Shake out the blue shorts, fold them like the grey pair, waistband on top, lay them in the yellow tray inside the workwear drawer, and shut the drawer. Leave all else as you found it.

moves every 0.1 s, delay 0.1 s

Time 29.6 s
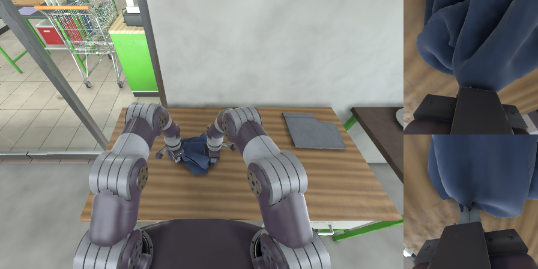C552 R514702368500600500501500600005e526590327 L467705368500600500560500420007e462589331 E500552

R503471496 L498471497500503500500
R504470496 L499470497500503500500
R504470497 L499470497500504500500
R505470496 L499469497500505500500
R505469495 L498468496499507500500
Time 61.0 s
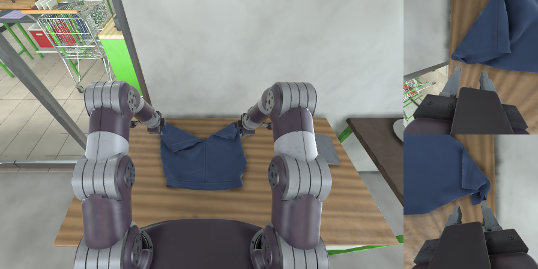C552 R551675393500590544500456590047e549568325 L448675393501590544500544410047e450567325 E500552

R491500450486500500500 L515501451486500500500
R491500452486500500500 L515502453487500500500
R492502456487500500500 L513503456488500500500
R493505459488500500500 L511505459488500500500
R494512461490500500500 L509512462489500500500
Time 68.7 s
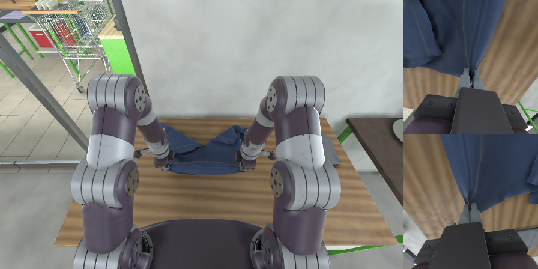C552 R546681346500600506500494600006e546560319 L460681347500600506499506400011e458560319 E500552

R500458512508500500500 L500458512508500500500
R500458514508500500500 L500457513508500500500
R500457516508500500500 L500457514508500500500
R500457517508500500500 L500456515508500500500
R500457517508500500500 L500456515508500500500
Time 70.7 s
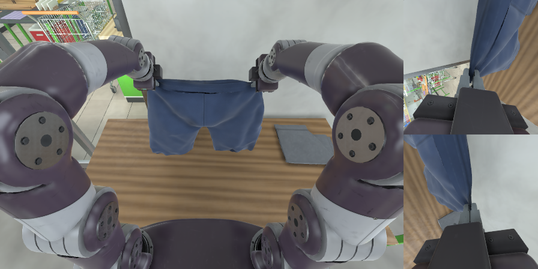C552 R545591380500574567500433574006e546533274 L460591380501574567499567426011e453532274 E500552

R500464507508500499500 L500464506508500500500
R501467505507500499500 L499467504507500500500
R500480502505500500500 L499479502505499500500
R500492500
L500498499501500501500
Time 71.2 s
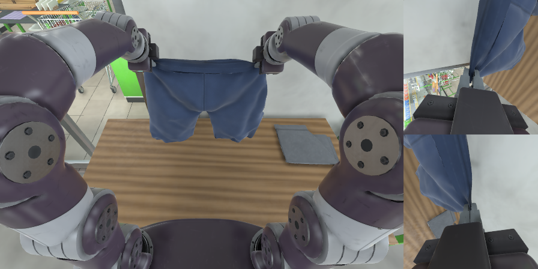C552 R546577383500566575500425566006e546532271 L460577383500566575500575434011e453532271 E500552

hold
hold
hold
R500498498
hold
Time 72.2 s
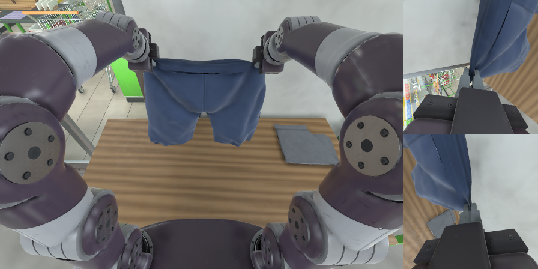C552 R546577383500566575500425566006e546532271 L460577383500566575499575434011e453532270 E500552

hold
R500464510506500500500 L500464509506500500500
R500444516509500500500 L500444514509500500500
R501503493500500500500 L499503493500500500500
R501567471491500500500 L499567473491500500500
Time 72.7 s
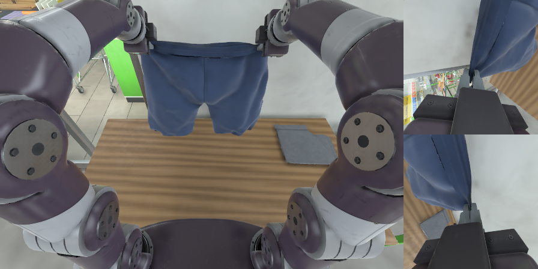C552 R546569385500563578500422563006e546532271 L460569385500563578499578437011e453532270 E500552

R500516490498500500500 L500517491498500500500
R500441519508500500500 L500441517508500500500
R500482505502500500500 L500483504501500500500
R500557479492500500500 L500557480492500500500
R500515493499500500500 L500514493499500500500
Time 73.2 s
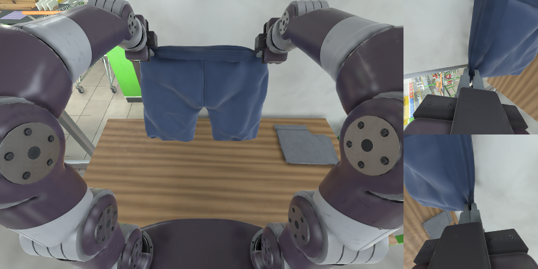C552 R546574383500565576500424565006e546532271 L460574383500564577499577436011e453532270 E500552

R500440518508500500500 L500440516508500500500
R501481503502500499500 L499481503501500500500
R501562477491500500500 L499562479491500500500
R500550482493500500500 L500550484494500500500
R500492503500500500500 L500492502500500500500
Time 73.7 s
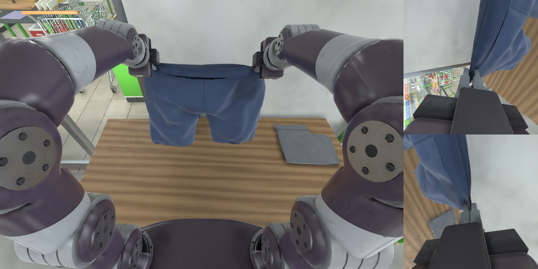C552 R546584380500568573500427568006e546532269 L460584380500568574500574432011e453532269 E500552

R500475510 L500474509502500500500
R500488505502501500500
hold
R500498498
hold
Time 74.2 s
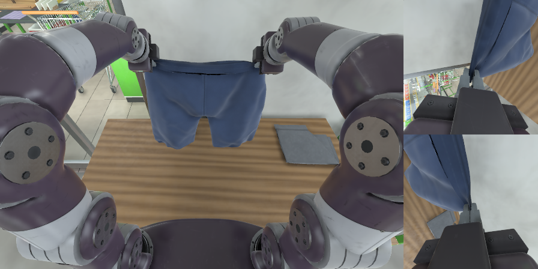C552 R546577383500566575501425566006e546532270 L460577383500566575499575434011e453532270 E500552

hold
hold
hold
hold
hold
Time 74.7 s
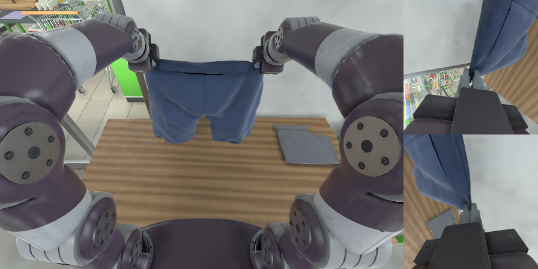C552 R546577383500566575501425566006e546532271 L460577383500566575499575434011e453532270 E500552

hold
hold
hold
hold
hold
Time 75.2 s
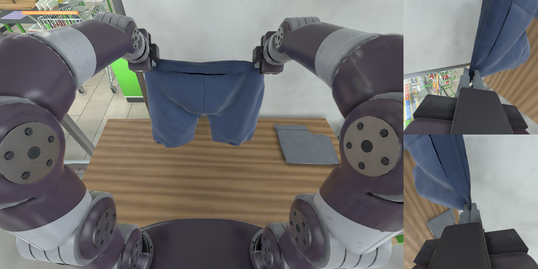C552 R546577383500566575501425566006e546532271 L460577383500566575499575434011e453532270 E500552

hold
hold
hold
hold
hold
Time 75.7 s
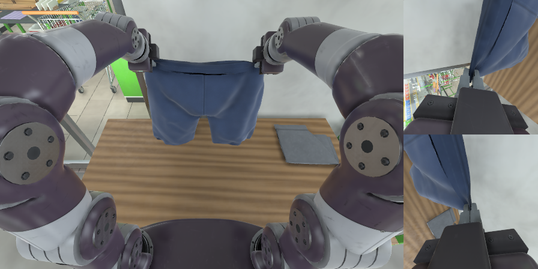C552 R546577383500566575501425566006e546532271 L460577383500566575499575434011e453532271 E500552

hold
hold
hold
hold
hold
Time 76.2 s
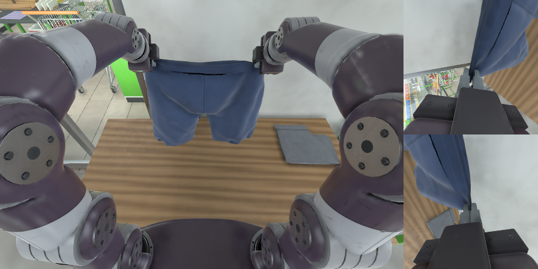C552 R546577383500566575501425566006e546532271 L460577383500566575499575434011e453532270 E500552

hold
hold
hold
hold
hold
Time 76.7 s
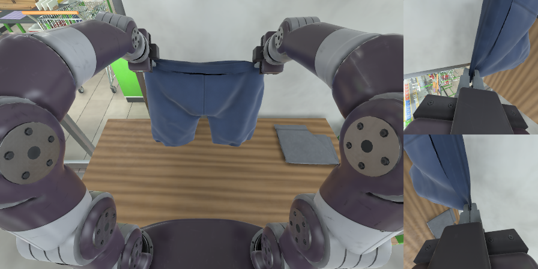C552 R546577383500566575501425566006e546532271 L460577383500566575499575434011e453532270 E500552

hold
hold
hold
hold
hold
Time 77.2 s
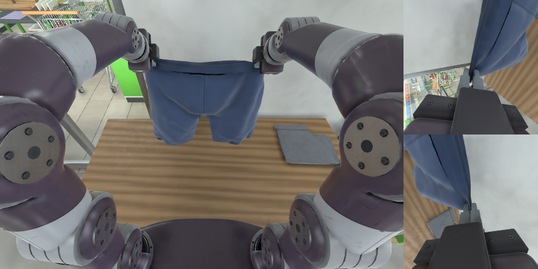C552 R546577383500566575501425566006e546532271 L460577383500566575499575434011e453532270 E500552

hold
hold
hold
hold
hold
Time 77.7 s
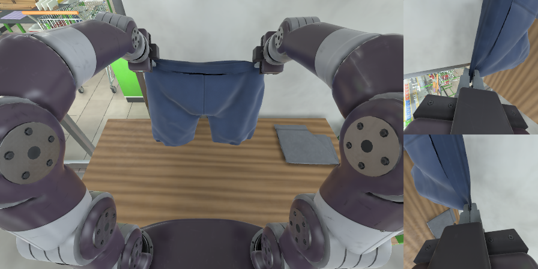C552 R546577383500566575501425566006e546532271 L460577383500566575499575434011e453532270 E500552

hold
hold
hold
hold
hold
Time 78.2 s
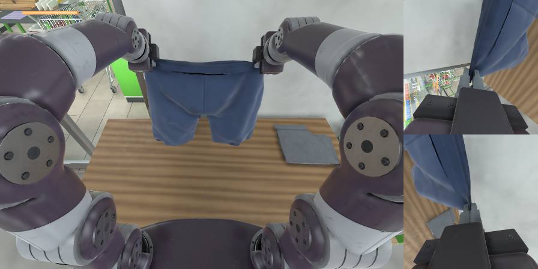C552 R546577383500566575501425566006e546532271 L460577383500566575499575434011e453532270 E500552

hold
hold
hold
hold
hold
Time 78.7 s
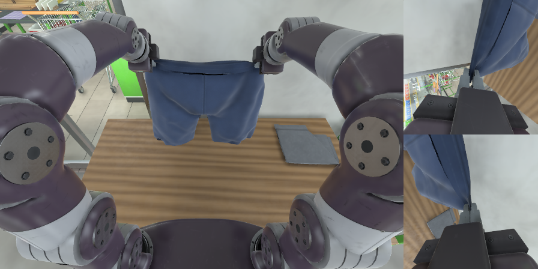C552 R546577383500566575501425566006e546532271 L460577383500566575499575434011e453532270 E500552

hold
hold
hold
hold
hold
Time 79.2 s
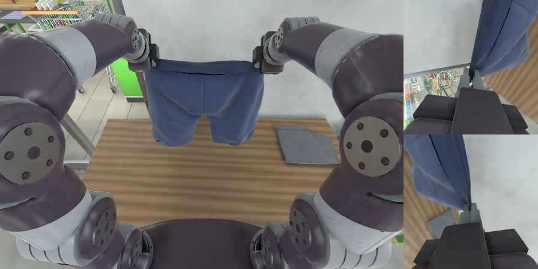C552 R546577383500566575501425566006e546532271 L460577383500566575499575434011e453532270 E500552

hold
hold
hold
hold
hold
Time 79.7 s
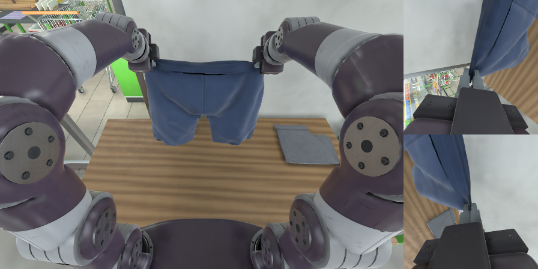C552 R546577383500566575501425566006e546532271 L460577383500566575499575434011e453532270 E500552

hold
hold
hold
hold
hold
hold
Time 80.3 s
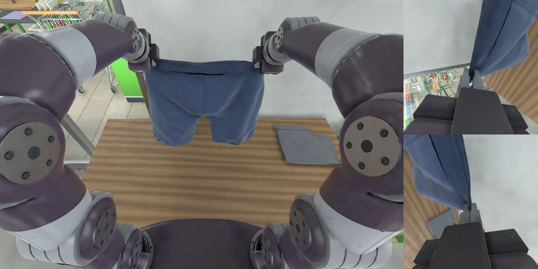C552 R546577383500566575501425566006e546532271 L460577383500566575499575434011e453532270 E500552

hold
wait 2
B500501500
B497508500
B492521500
B486535500
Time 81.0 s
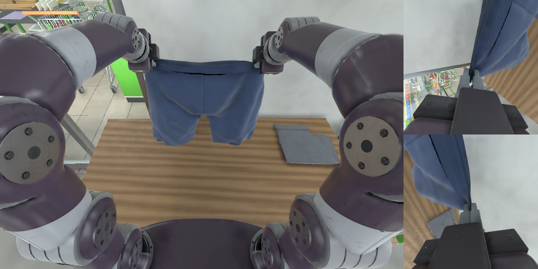C552 R545578383500566575501425566006e543532269 L460577383500566575499575434011e449532269 E500552

B482546500
B479553500
B478556501
B479555501
R504500501500500500500 B481550500
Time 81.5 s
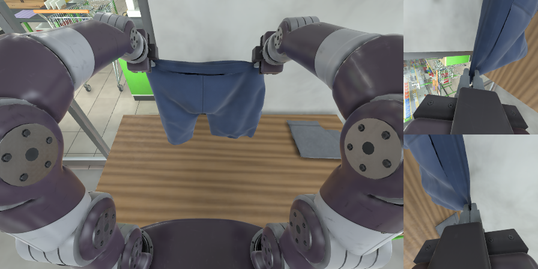C552 R545577383501566575500425566006e547532271 L460577383501566575500575434011e454532270 E500552

B484540500
B489528500
B494515500
hold
hold
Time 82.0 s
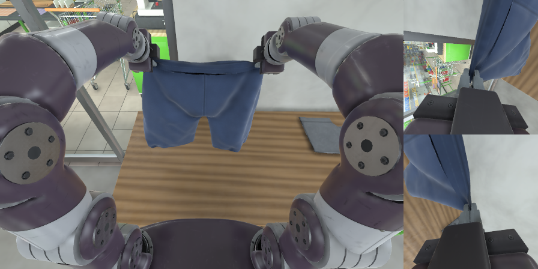C552 R546577383501566575500425566006e548532272 L461577383501566575500575434011e455532271 E500552

hold
hold
hold
hold
hold
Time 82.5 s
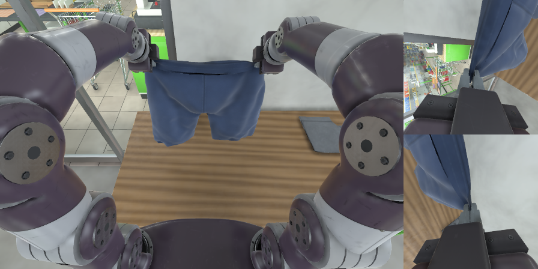C552 R546577383500566575500425566006e546532271 L460577383501566575500575434011e453532270 E500552

hold
hold
hold
hold
hold
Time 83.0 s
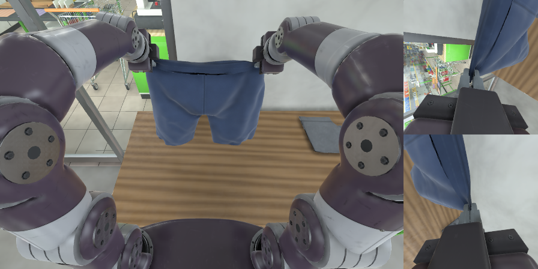C552 R546577383500566575500425566006e546532271 L460577383500566575499575434011e453532270 E500552

hold
hold
hold
hold
hold
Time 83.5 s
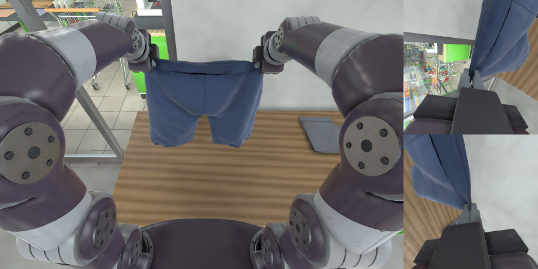C552 R546577383500566575500425566006e546532271 L460577383500566575499575434011e453532270 E500552

hold
hold
hold
hold
hold
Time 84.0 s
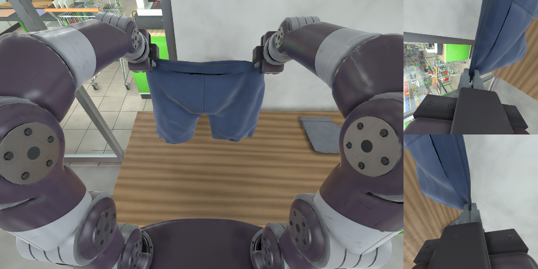C552 R546577383500566575500425566006e546532271 L460577383500566575499575434011e453532270 E500552

hold
hold
hold
hold
hold
